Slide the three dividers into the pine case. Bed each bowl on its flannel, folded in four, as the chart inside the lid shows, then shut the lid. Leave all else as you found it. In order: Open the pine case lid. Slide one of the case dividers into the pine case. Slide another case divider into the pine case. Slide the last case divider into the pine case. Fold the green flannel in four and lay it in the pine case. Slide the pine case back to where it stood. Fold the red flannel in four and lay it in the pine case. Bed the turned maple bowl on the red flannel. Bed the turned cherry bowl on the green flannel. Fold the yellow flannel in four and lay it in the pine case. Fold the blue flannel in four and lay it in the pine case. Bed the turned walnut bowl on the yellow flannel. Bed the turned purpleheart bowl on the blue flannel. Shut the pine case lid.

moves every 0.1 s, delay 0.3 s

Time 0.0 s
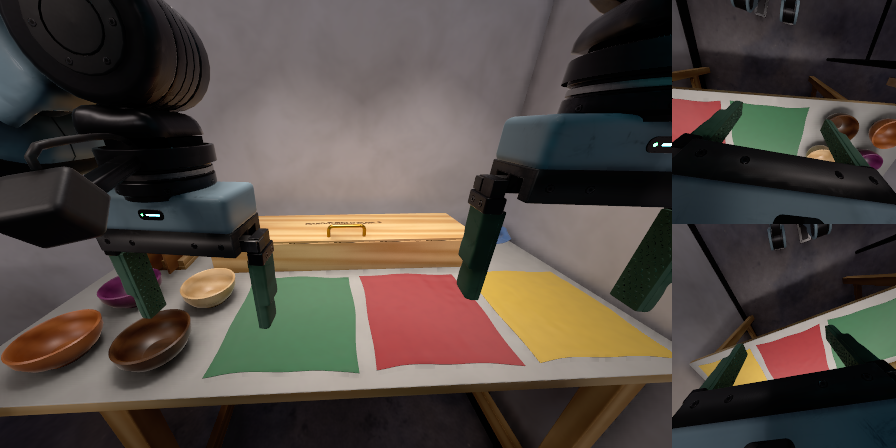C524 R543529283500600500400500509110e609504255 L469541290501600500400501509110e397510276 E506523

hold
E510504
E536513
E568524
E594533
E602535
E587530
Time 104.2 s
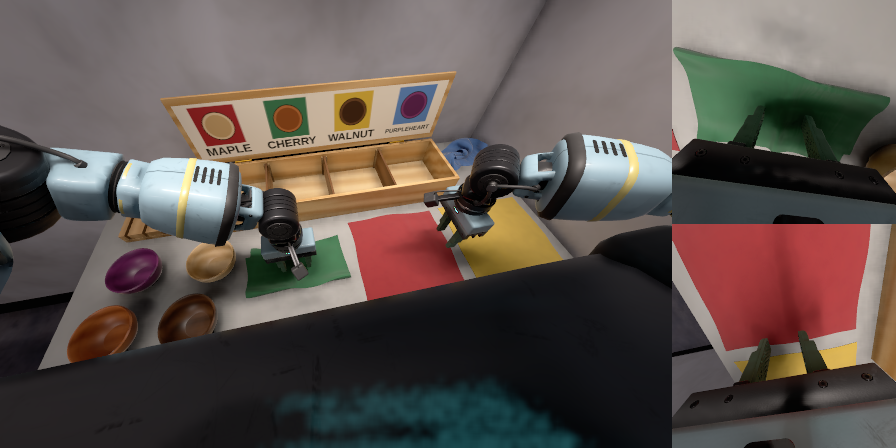C556 R569618324500600500479500598040e633543284 L474630308500600500402500479052e412537287 E488555

L502500489
hold
L500500500
hold
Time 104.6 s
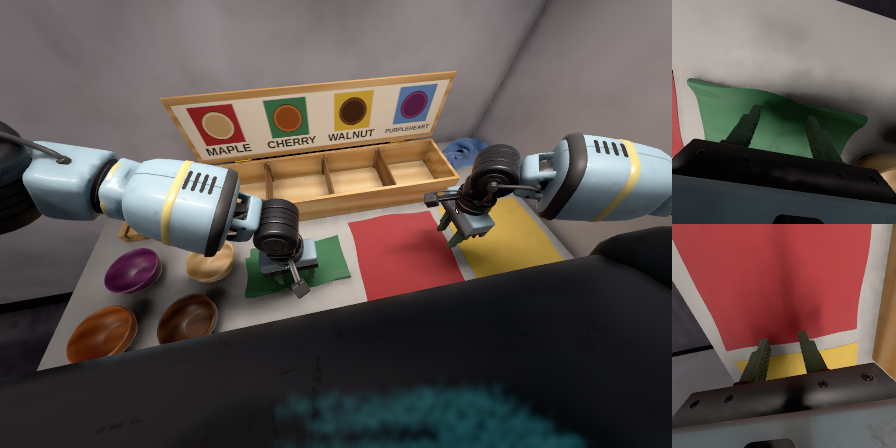C556 R569618323500600500479500598040e633543284 L476627299500600500402500479062e411533287 E488555

L501504497
L501510492
L501513490
L501512492
L501510496
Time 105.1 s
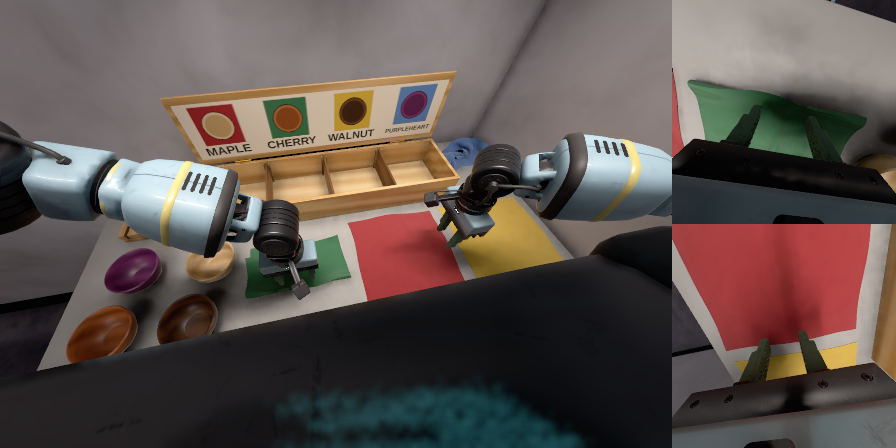C556 R569618323500600500479500598040e633543284 L476628299500600500402500478062e412534287 E488555

L500507498
L500504500
hold
hold
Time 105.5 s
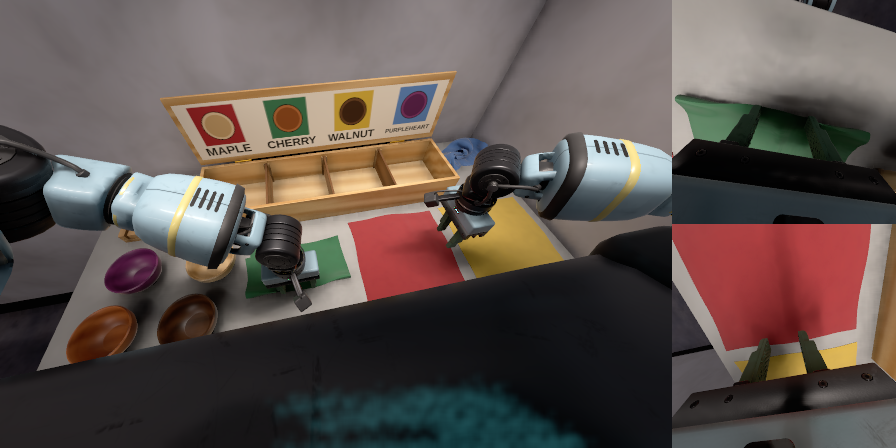C556 R569618323500600500479500598040e633543284 L477633296500600500402500479062e412537287 E488555

L500502500500500500490
L500502500500500500490
L500501500500500500490
L500501500500500500490
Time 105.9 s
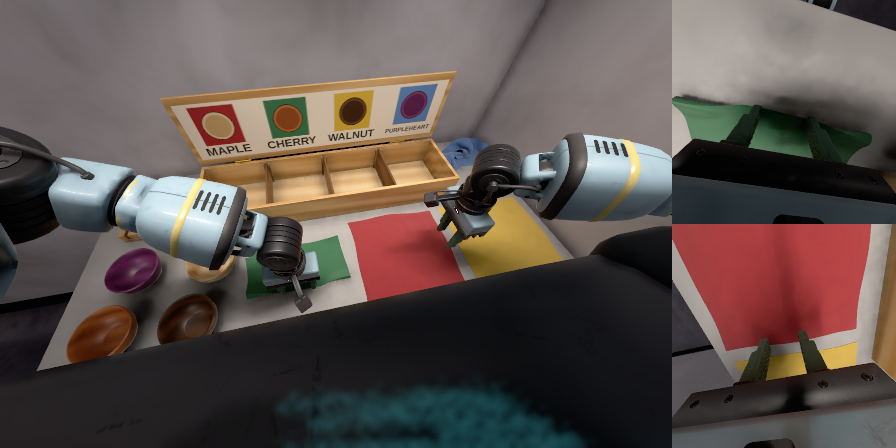C556 R569618323500600500479500598040e633543284 L477634296500600500402500479062e413538288 E488555

hold
L500501500500500500503
L500501500500500500490
L499501500499500500490
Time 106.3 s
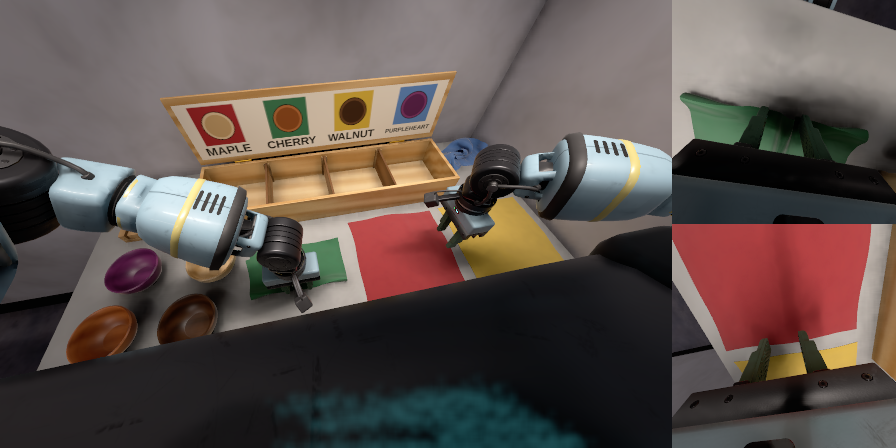C556 R569618323500600500479500598040e633543284 L477634296500600500402500479043e413538288 E488555

L499501500499500500490
L500502500500500500492
hold
hold
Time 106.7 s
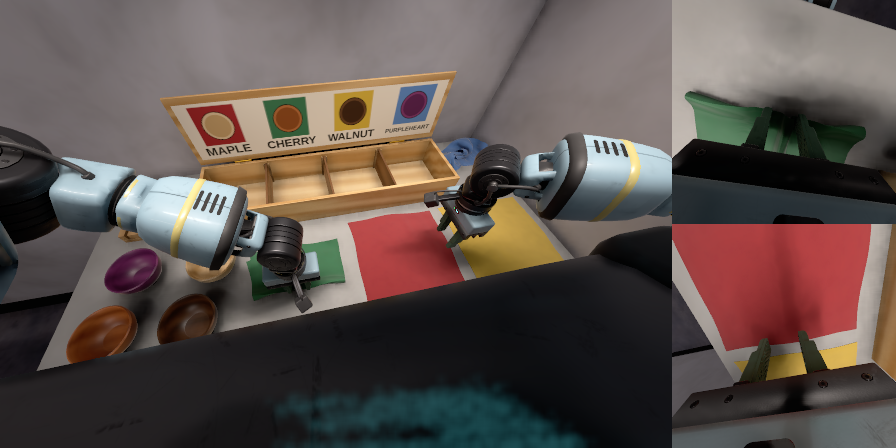C556 R569618323500600500479500598040e633543284 L477634296500600500402500479036e413538288 E488555

L500501500500500500490
L500501500500500500490
L500502500500500500496
hold
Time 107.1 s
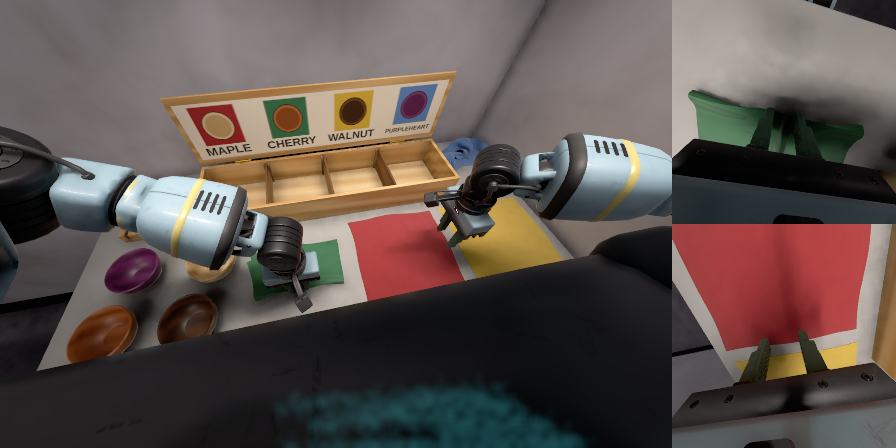C556 R569618323500600500479500598040e633543284 L477634296500600500402500479028e413538288 E488555

L499501499
hold
hold
hold
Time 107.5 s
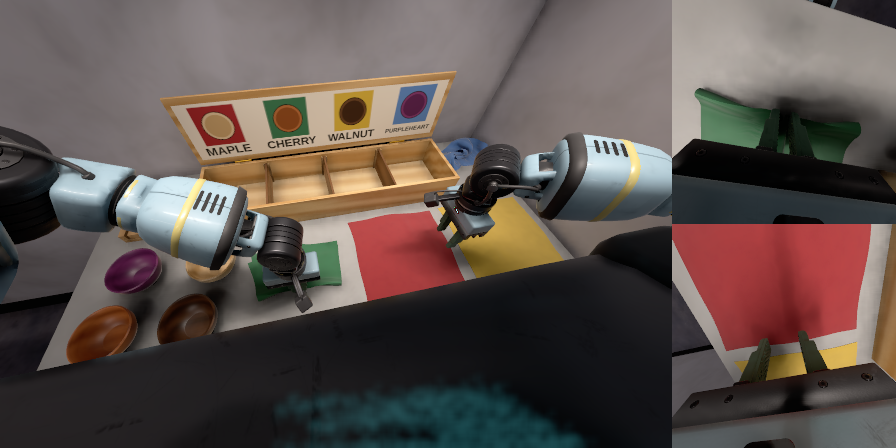C556 R569618323500600500479500598040e633543284 L477634296500600501402500479014e413538288 E488555

L500499500
L500496500499500500516
L499493502
L498491505500500500513
L497492513e499492499
L496495521e501494500
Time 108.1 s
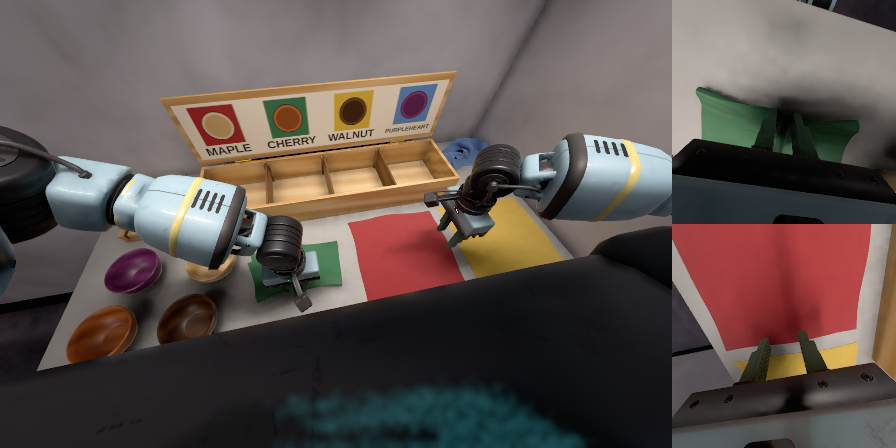C556 R569618323500600500479500598040e633543284 L477632296500600500402500479028e412537287 E488555

L496499525
L496502524
L497501515
hold
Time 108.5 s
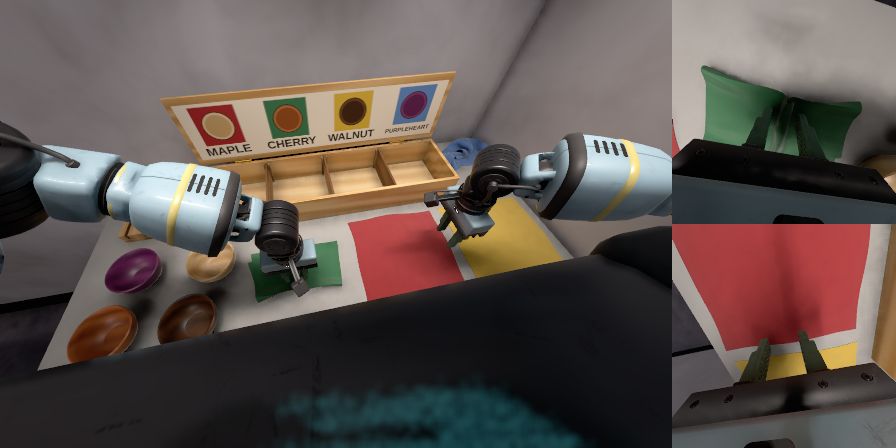C556 R569618323500600500479500598040e633543284 L475630303500600500402500479034e412535287 E488555

L500500501
hold
L500501500
L500504500
L500507500
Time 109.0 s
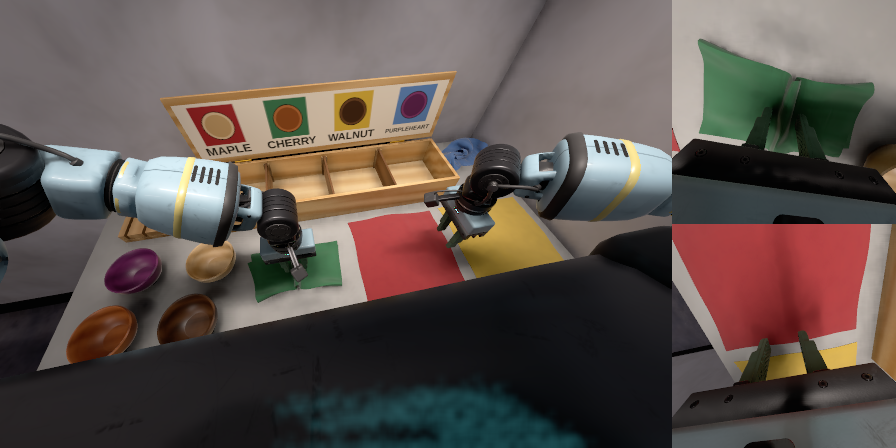C556 R569618323500600500479500598040e633543284 L474630308500600500402500479034e412536287 E488555

L500507501
L500506501
hold
hold
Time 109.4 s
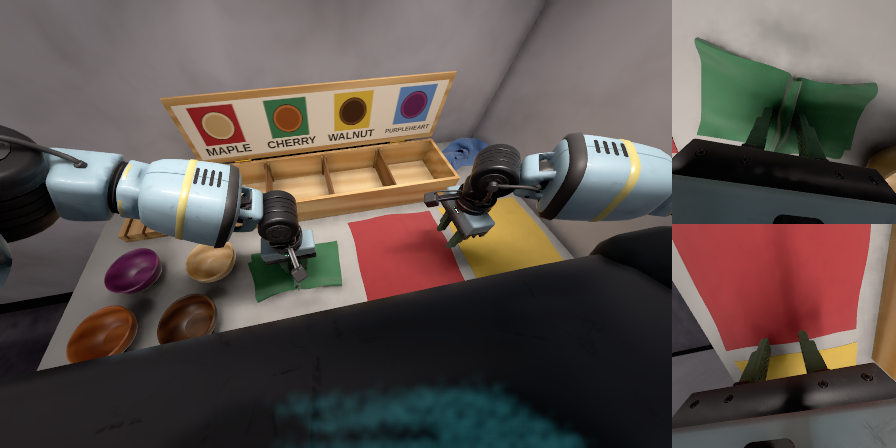C556 R569618323500600500479500598040e633543284 L474632308500600500402500479034e412537287 E488555

L500500499500500500490
L500500500500500500490
L500500500500500500490
L500500500500500500490
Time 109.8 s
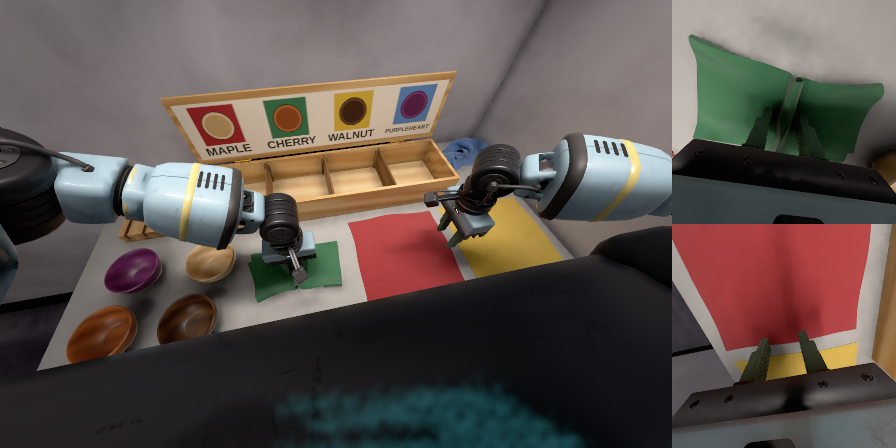C556 R569618323500600500479500598040e633543284 L474633308500600500402500479034e412538287 E488555

L500500500500500500490
L500500500500500500493
L500501500500500500494
L500501500500500500495
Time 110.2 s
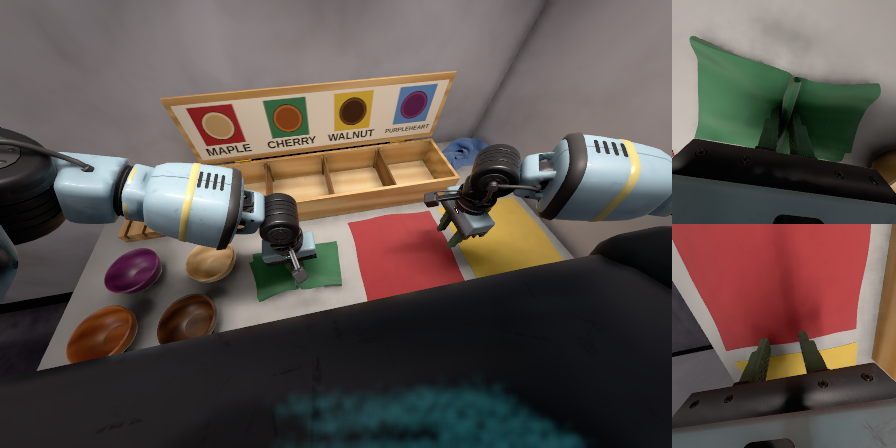C556 R569618323500600500479500598040e633543284 L474633308500600500402500479014e412538287 E488555

L500501500500500500495
L500501500500500500495
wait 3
L500495500
L499488499
L500481500e498485499
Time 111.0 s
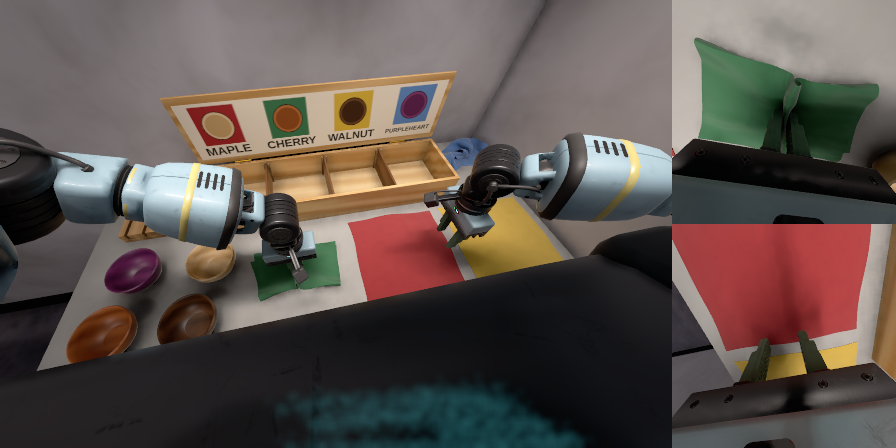C556 R569618323500600500479500598040e633543284 L474633308500600500402500479009e412538287 E488555

L500476500
L500472500
L499470501
L500469500
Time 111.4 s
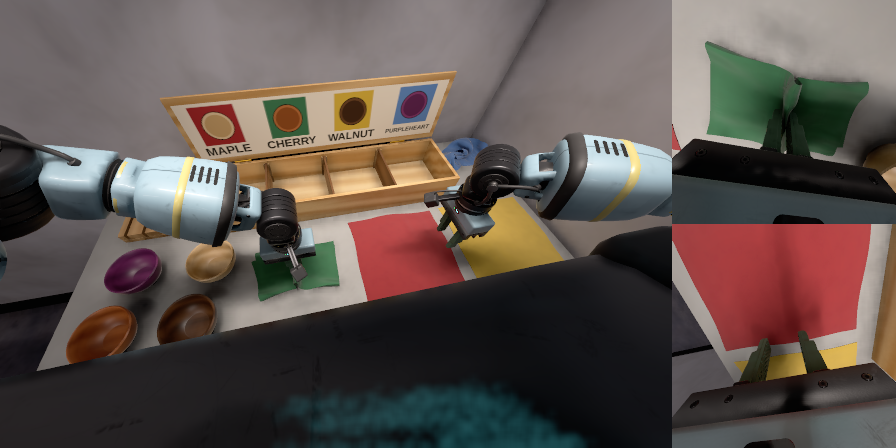C556 R569618323500600500479500598040e633543284 L474628308500600500402500479008e412534287 E488555

L500469500
L500469500e498479495
L500469500
L500469501
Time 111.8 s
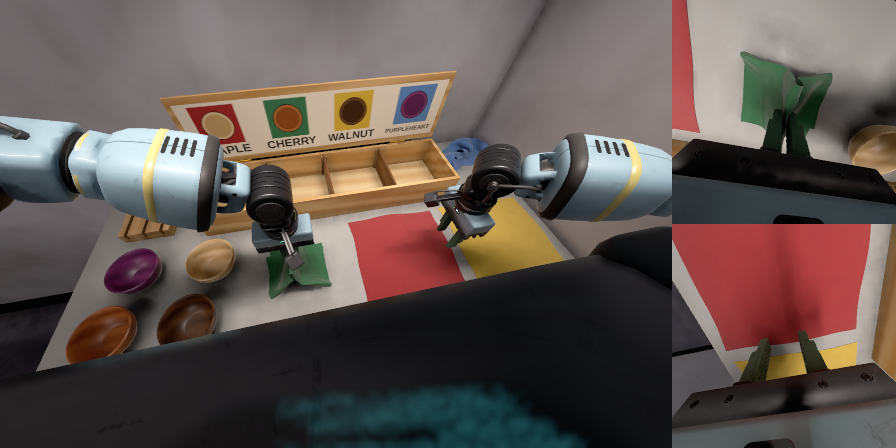C556 R569618323500600500479500598040e633543284 L474615308501600500402501479008e409527285 E488555

L499469502
L499468504
L499467507500500501500
L498468509e501485495
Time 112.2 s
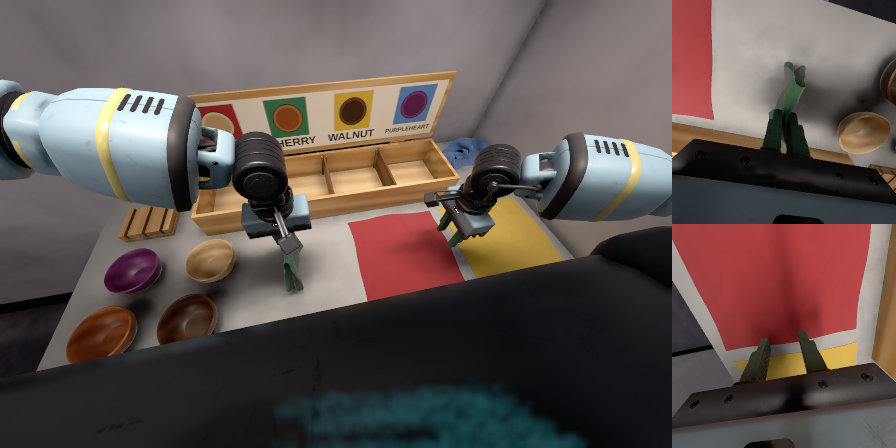C556 R569618323500600500479500598040e633543284 L474601308501600500402501479008e407518283 E488555

L498470511e501485495
L498476511e501488496
L498484508
L499489505
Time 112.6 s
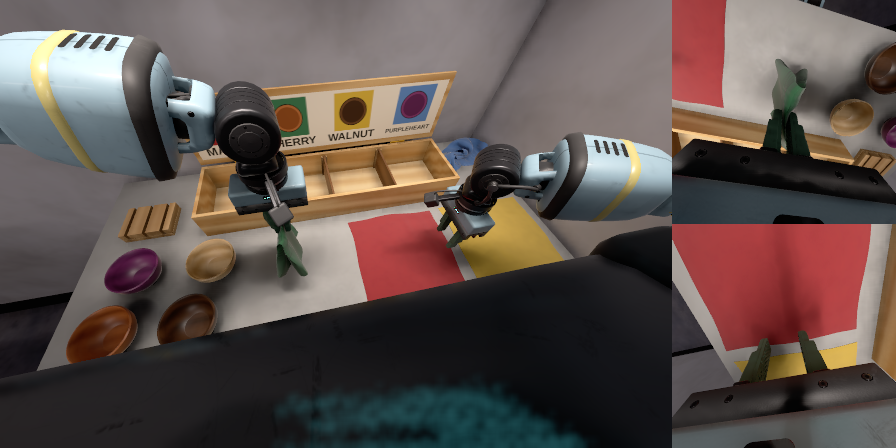C556 R569618323500600500479500598040e633543284 L474587311500600500402500479008e406512280 E488555

L500497502
hold
hold
hold
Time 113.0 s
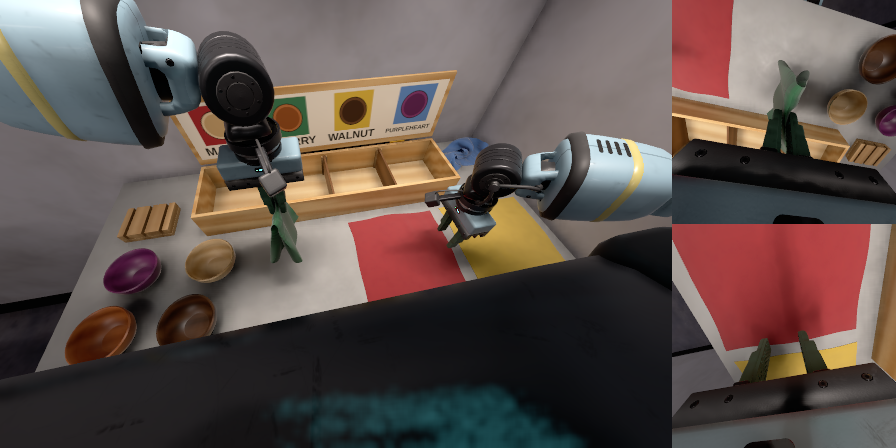C556 R569618323500600500479500598040e633543283 L473578314500600500402500479008e407508279 E488555

hold
hold
hold
hold
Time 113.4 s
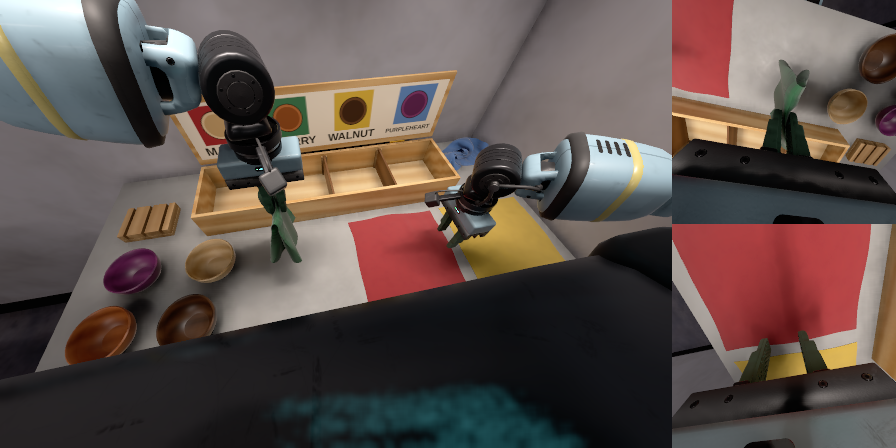C556 R569618323500600500479500598040e633543283 L473578314500600500402500479008e407508279 E488555

hold
hold
hold
hold
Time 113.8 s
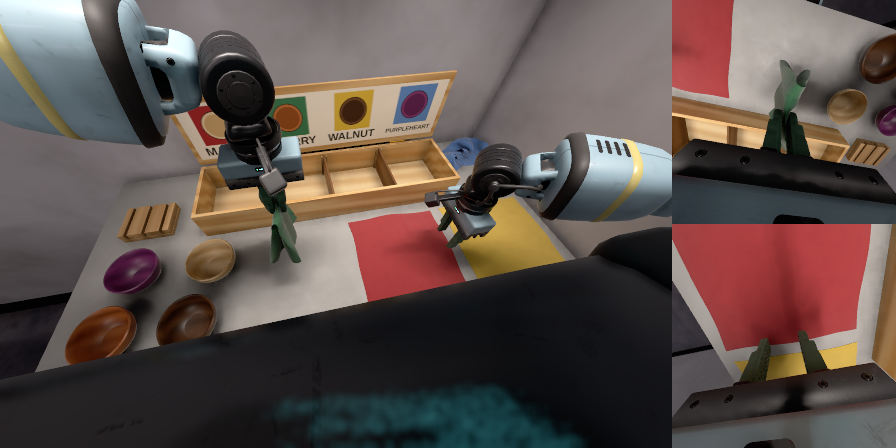C556 R569618323500600500479500598040e633543283 L473578314500600500402500479008e407508279 E488555

hold
hold
hold
hold
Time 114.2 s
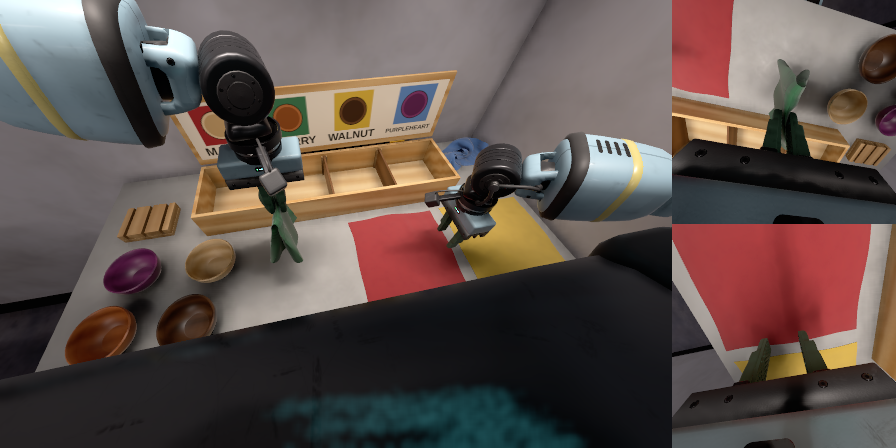C556 R569618323500600500479500598040e633543284 L473578314500600500402500479008e407508279 E488555

hold
hold
hold
hold
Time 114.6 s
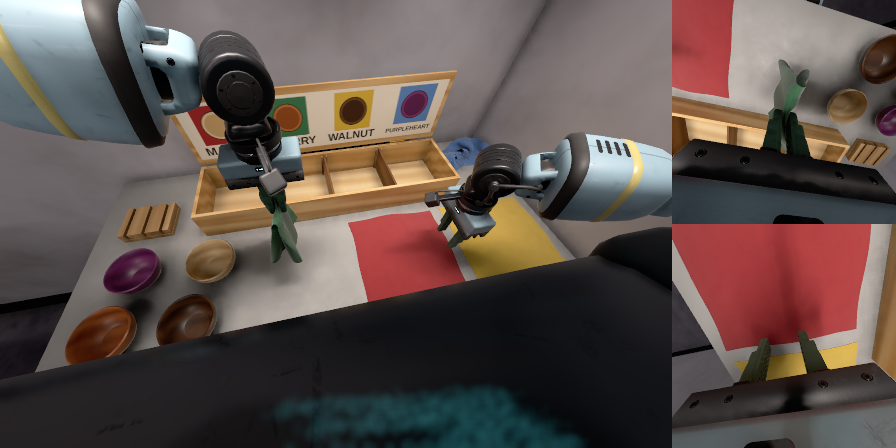C556 R569618323500600500479500598040e633543284 L473578314500600500402500479008e407508279 E488555

hold
B502500500
B512500500
B528500499
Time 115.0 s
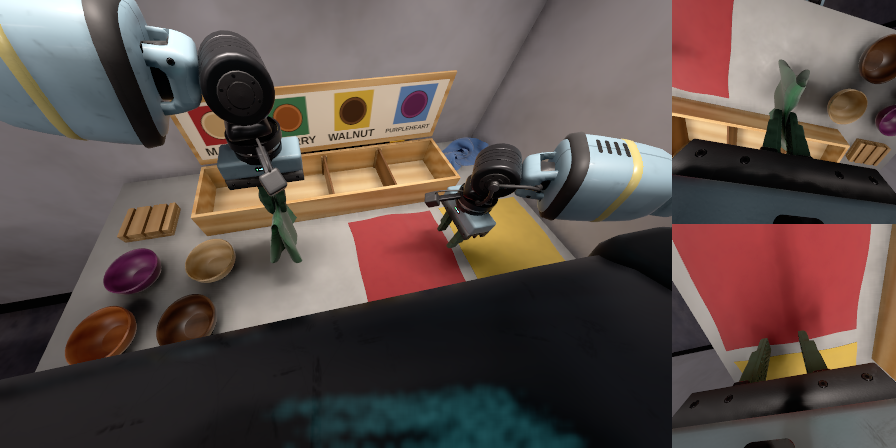C556 R569618323500600500479500598040e633543284 L473578314500600500402500479008e407508279 E488555

B542499499
B549499499
B547500499
B537500499
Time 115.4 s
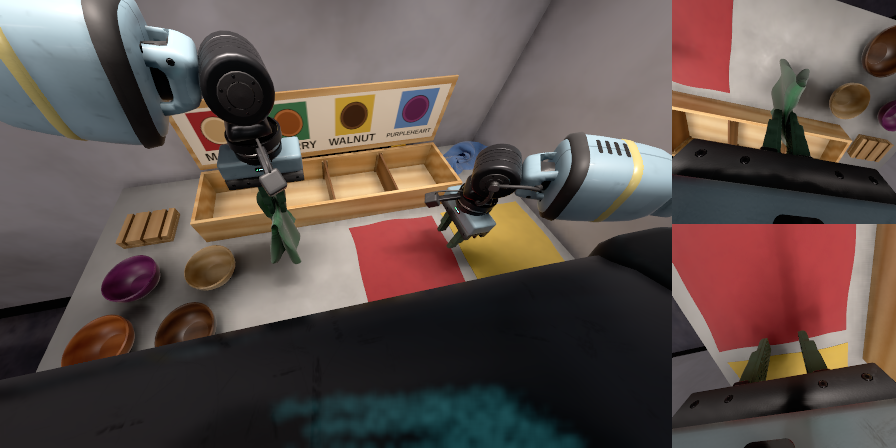C555 R569617324500600501479499598040e633543283 L473578315500600501402500479008e407508278 E488555

B520500499
hold
hold
hold
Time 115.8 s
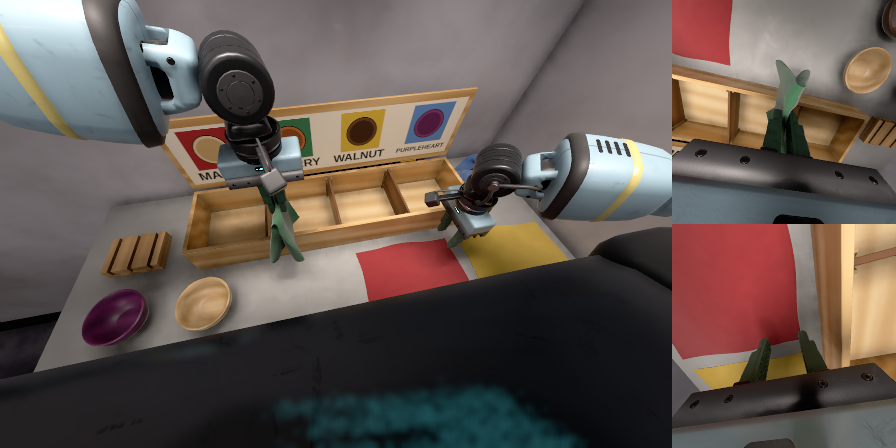C556 R569618323500600500479500598040e633543281 L473579314500600500402500479008e408508276 E489555

hold
hold
hold
hold
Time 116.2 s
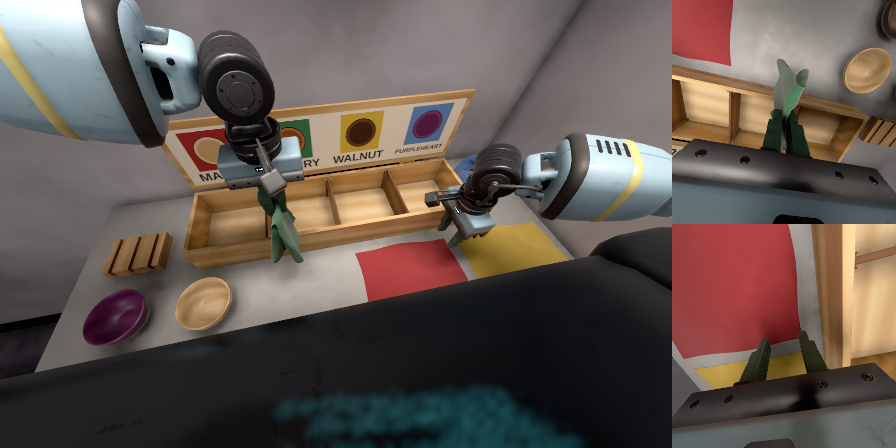C555 R569618323500600500479500598040e633543284 L473578314500600501402500479008e407508279 E488555

hold
hold
hold
hold
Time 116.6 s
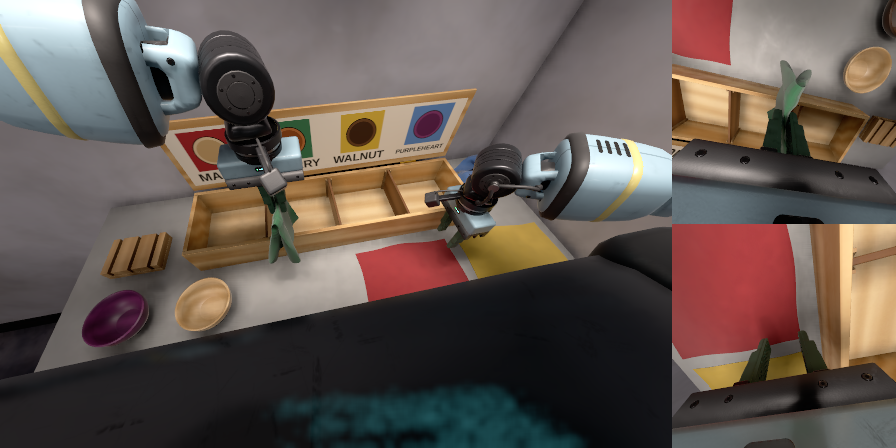C556 R569618323500600500479500598040e633543284 L473578314500600500402500479008e407508279 E488555

hold
hold
L493500504
L484500509
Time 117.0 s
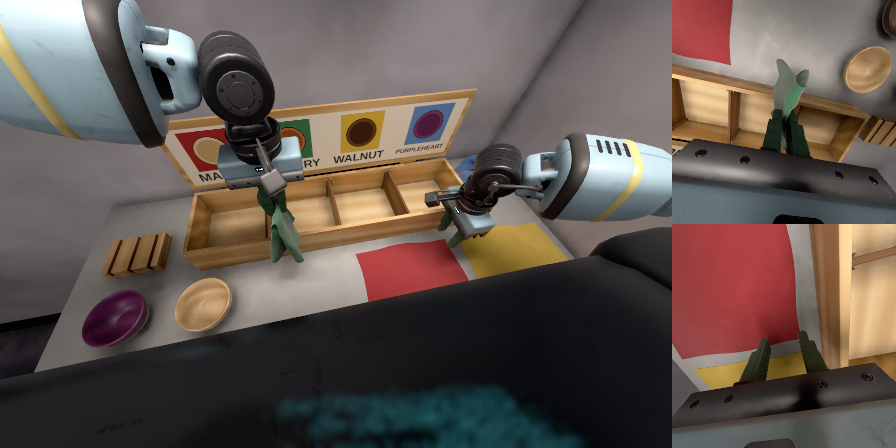C556 R569618323500600500479500598040e633543284 L473578314500600500402500479008e407508279 E488555

L475500513
L469500517
L467500519
L466500519
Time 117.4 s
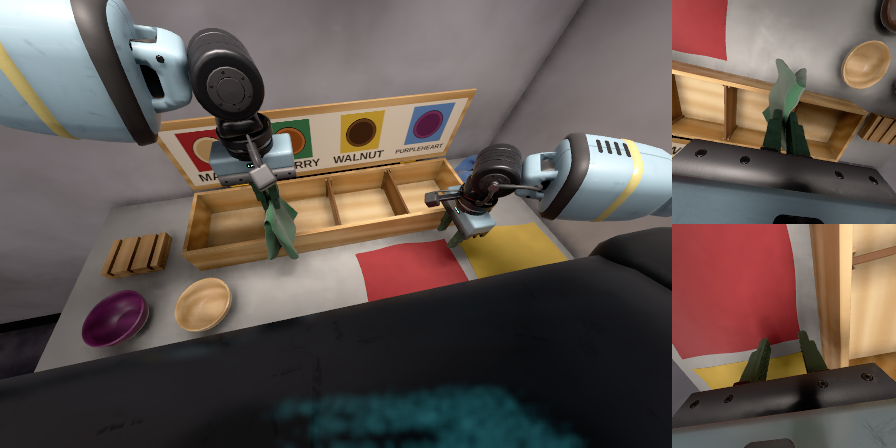C556 R569618323500600500479500598040e633543284 L468578317500600500402500479008e405509278 E488555

L466501519e488504494
L468502519e489504494
L472505520e492507497
L477511521e498509502
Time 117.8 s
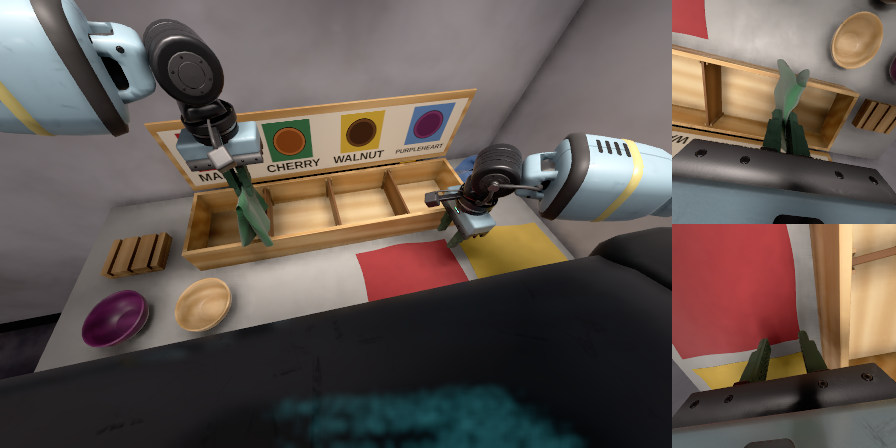C556 R569618323500600500479500598040e633543283 L453578325500600500402500479008e397512275 E488555

L485520519
L495524515
L505525509
L512521505
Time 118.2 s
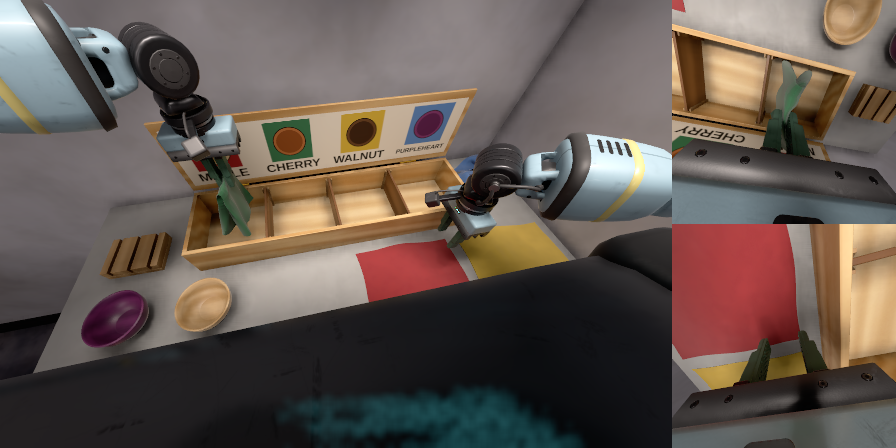C556 R569617323500600500479500598040e633543283 L442582333500600500402500479008e394515274 E488555

L517516504500500501500
L521511504499501503500
L524507504499500504500e525499513
L525506505500500504500
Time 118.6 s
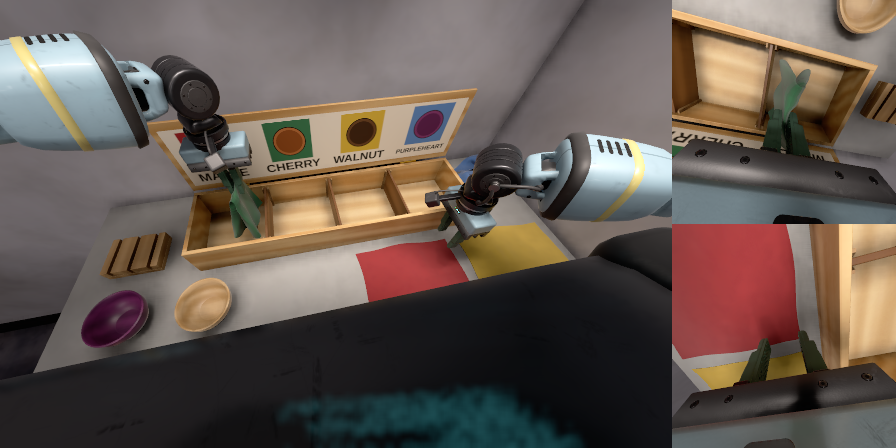C556 R569617323500600500479500598040e633543283 L444592337499600500402499479008e397521278 E488555

L527506505500500504500
L528507505499500505500
L528510505499500505500
L528513506499500505500
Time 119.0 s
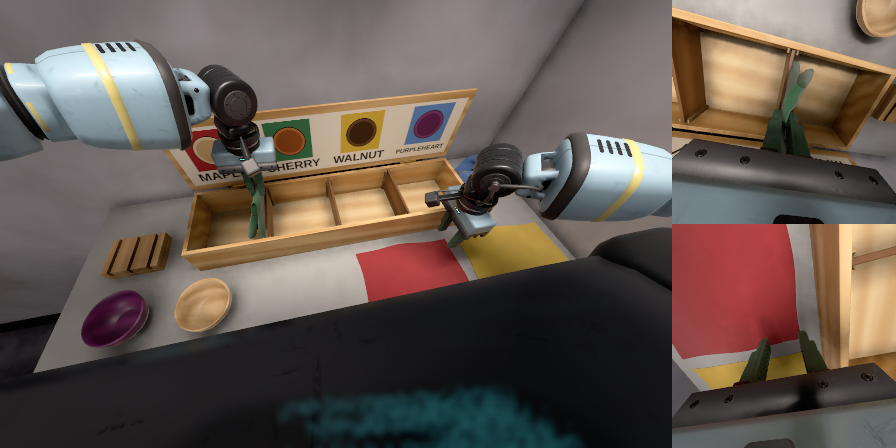C556 R569617323500600500479500598040e633543283 L455595339494600499402493479008e407522283 E488555

L527517505499500505500
L524518504500500505500e534511507
L514512503e521505504
hold
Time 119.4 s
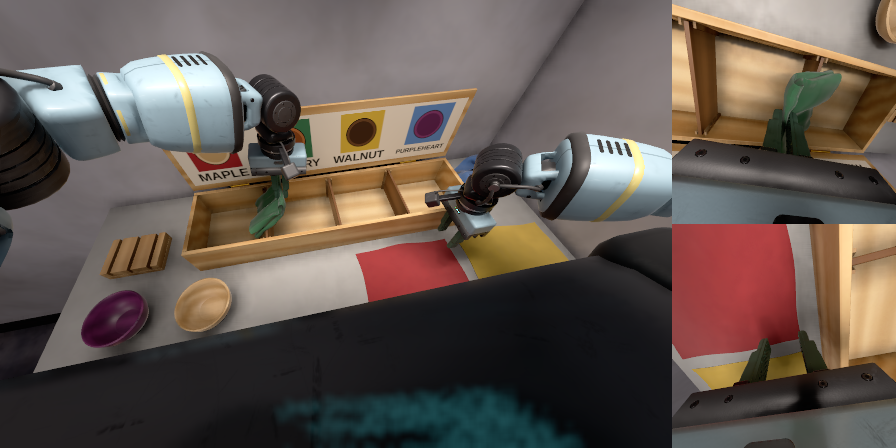C556 R569617323500600500479500598040e633543283 L467600342486599496403486479008e422525289 E488555

hold
hold
hold
hold
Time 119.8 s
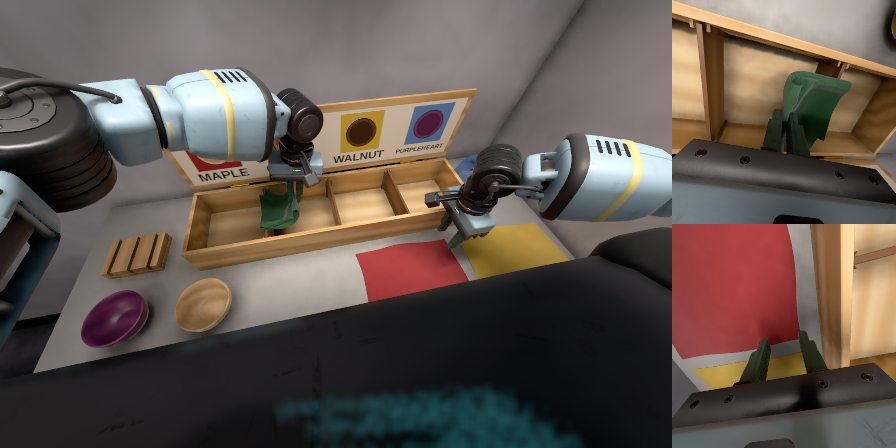C556 R569618323500600500479500598040e633543283 L472605343482598497404482479008e431529291 E488555

hold
hold
hold
hold
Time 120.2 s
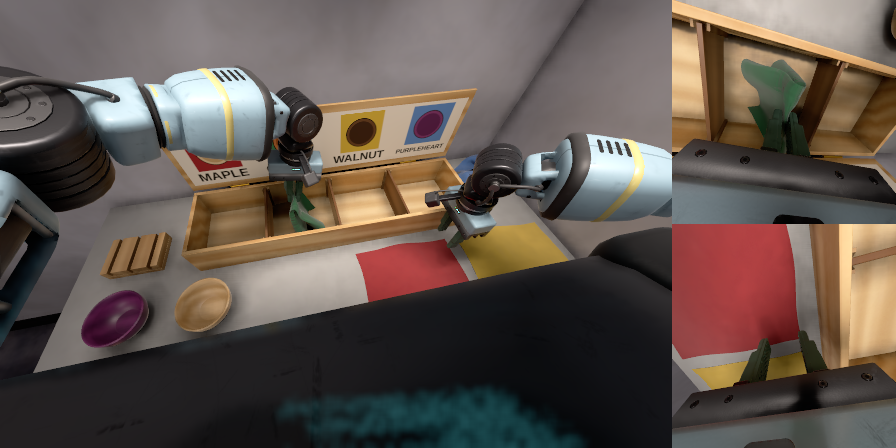C556 R569617323500600500479500598040e633543283 L472604343483598497404482479008e431528291 E488555

hold
hold
hold
hold
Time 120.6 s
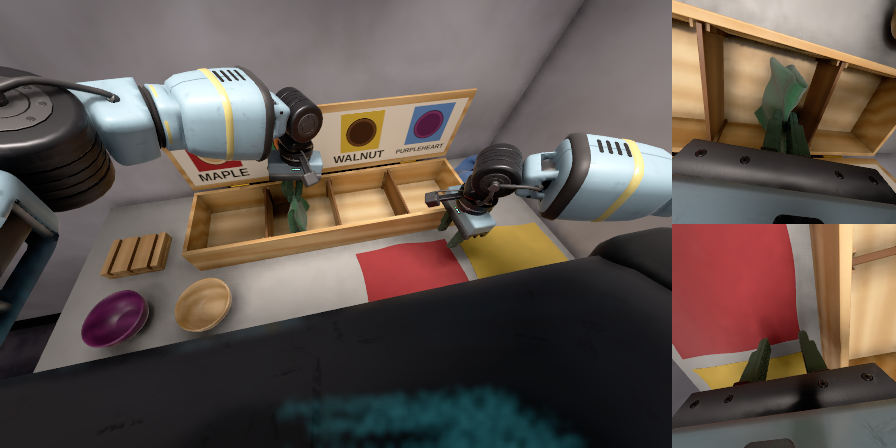C556 R569617323500600500479500598040e633543283 L472604343483598497404482479008e431528291 E488555

hold
hold
hold
hold
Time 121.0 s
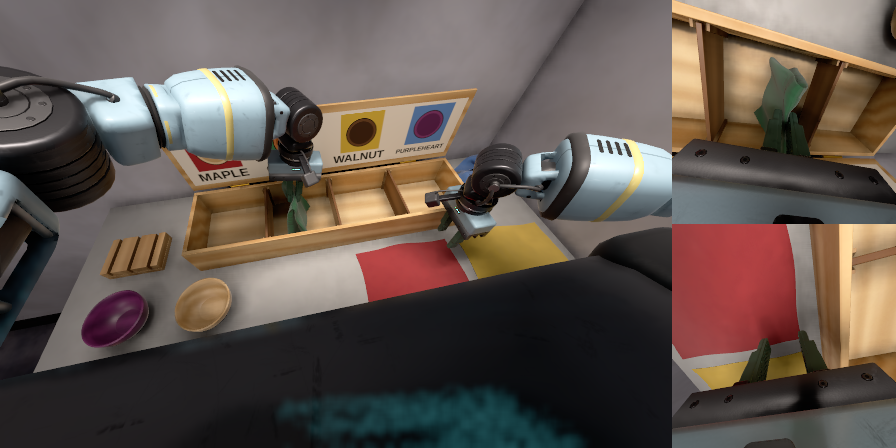C556 R569617323500600500479500598040e633543283 L472604343483598497404482479008e431528291 E488555

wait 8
L497492499500500499500
L493482499500500497500
L487474498500500495500
L479470496501500494500
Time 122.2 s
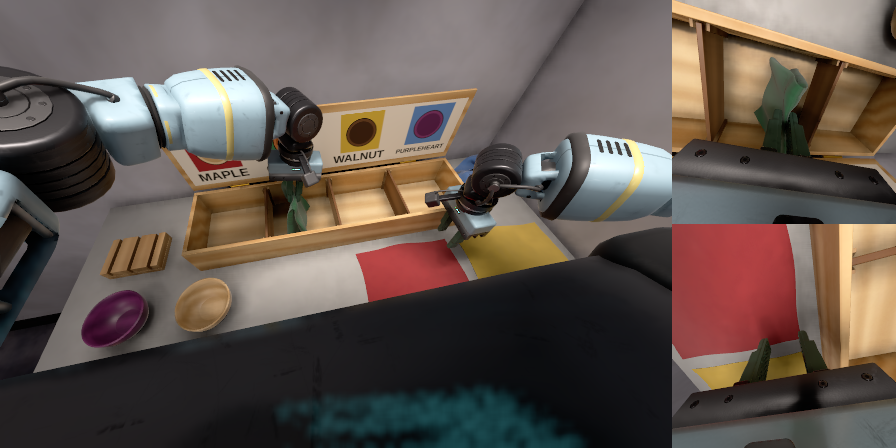C556 R569617323500600500479500598040e633543283 L472604343483598497404482479008e431528291 E488555

L471469494501500493500
L465473493501500493500e458484483
L463481493501500494500e460488481
L463487493501500494500e462494481
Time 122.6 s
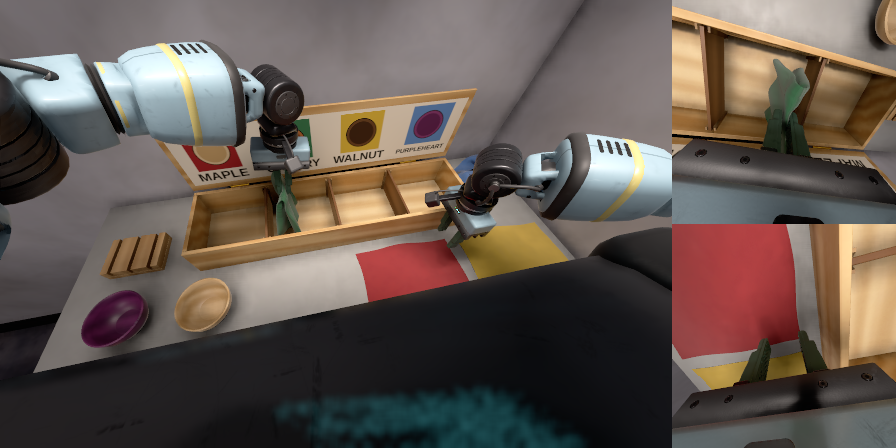C556 R569617323500600500479500598040e633543283 L466594342489599498403489479008e421523288 E488555

L466498493e469500484
L471507494
L480517496
L490525498
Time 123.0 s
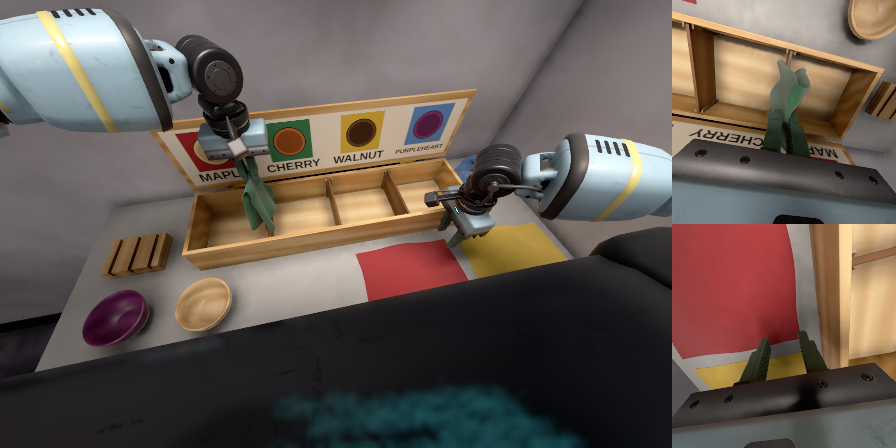C556 R569618323500600500479500598040e633543284 L451585338499600500402499479008e403518280 E488555

L498528500
L503528501
L509523502
L513518502e511507508
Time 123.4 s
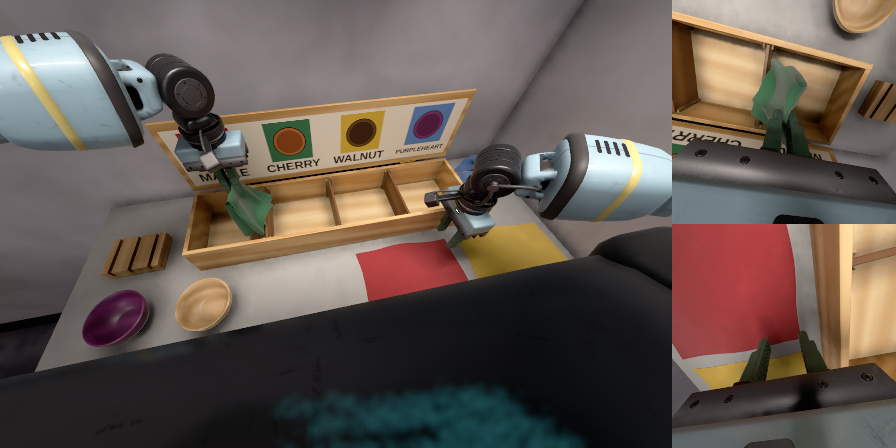C556 R569618323500600500479500598040e633543284 L442592336500600500402500479008e396522277 E488555

L516515503500500501500e516503510
L519513504499500503500e520503511
L521511504499500505500
L522509504499500506500
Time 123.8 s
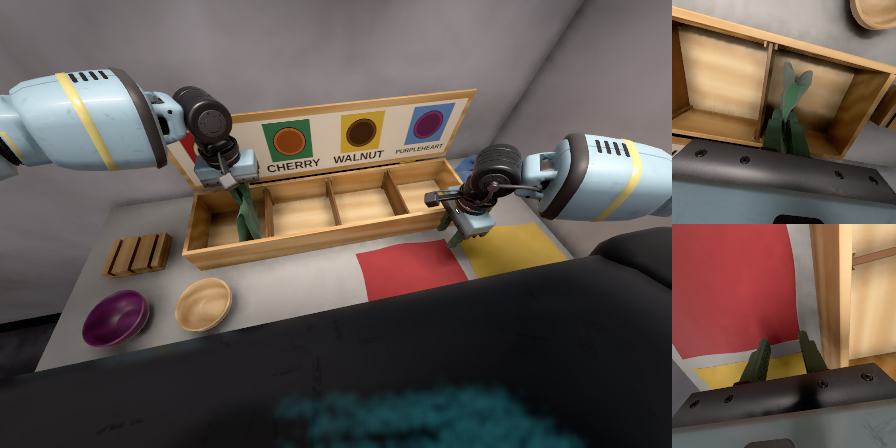C556 R569618323500600500479500598040e633543284 L445602337500600500402500479008e399527280 E488555

L523510504499500507500
L525512505499500508500
L525514505499500508500
L525516505499500507500
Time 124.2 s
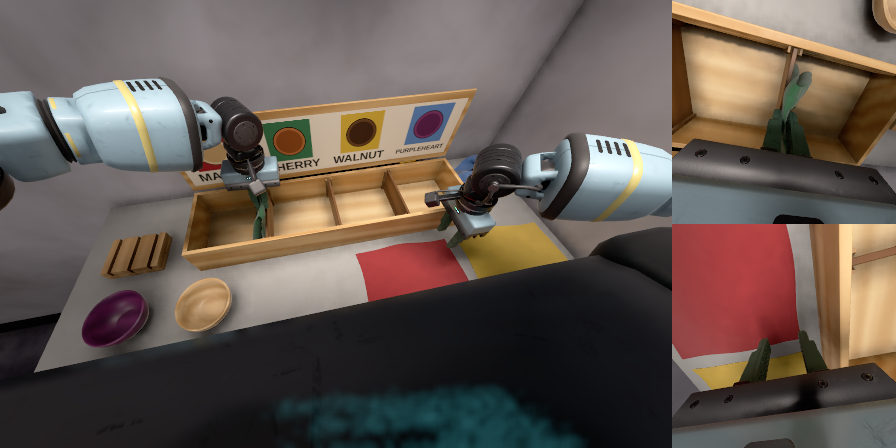C556 R569618323500600500479500598040e633543283 L454607339493600498403493479008e409528285 E488555

L524517505499500506500
L524517504499501505500
L524517505500501504500
L523517505500500502500e532514501
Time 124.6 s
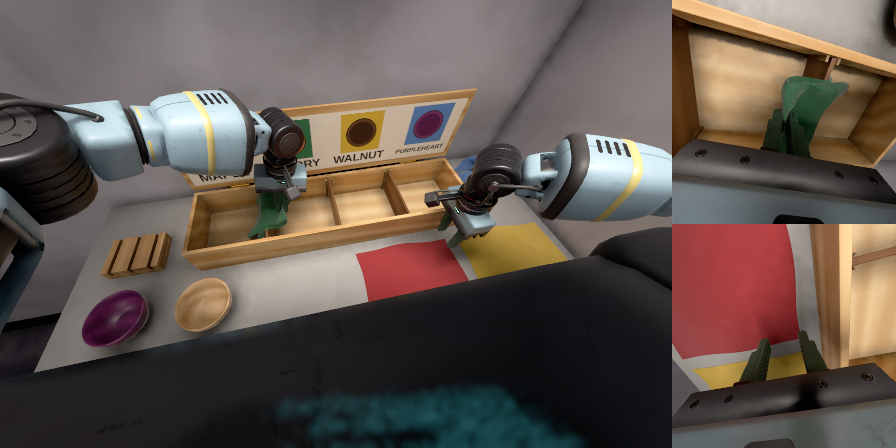C556 R569618323500600500479500598040e633543284 L464613341482598496404481479008e425533291 E488555

L522516504
L522514504
L519512504
L516511503
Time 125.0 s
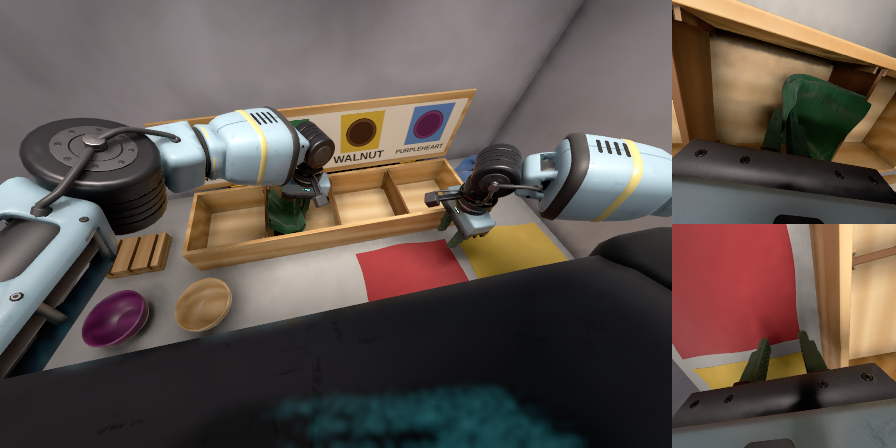C556 R569618323500600500479500598040e633543284 L475621343476597495405475480008e441541292 E488555

L513508503
L510506502
hold
L502501500
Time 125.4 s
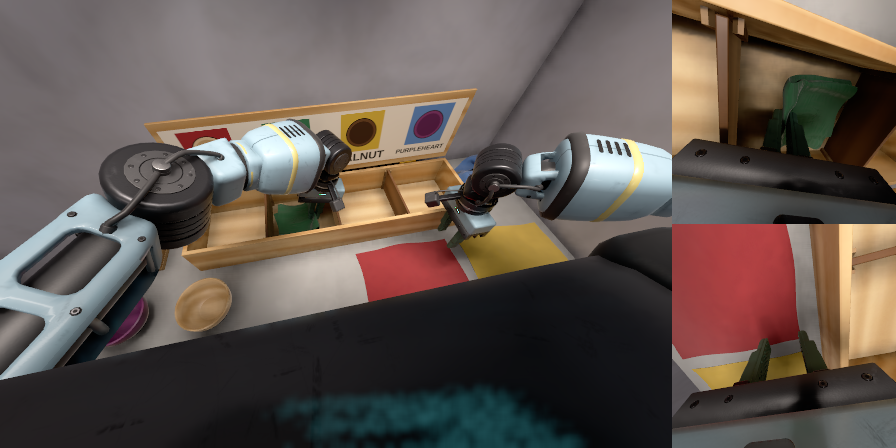C556 R569618323500600500479500598040e633543283 L483627345476597494405475480008e452547291 E488555

hold
hold
hold
hold
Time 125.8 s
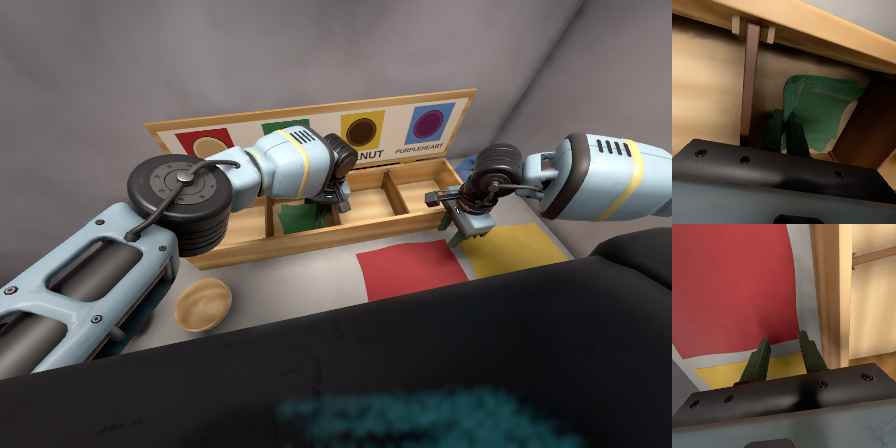C556 R569618323500600500479500598040e633543283 L486628346476597495405475480008e455550291 E488555

L500500501e497508499
Le495513498
Le495513498
L500499500e497511498
Le498512498
Le498512497
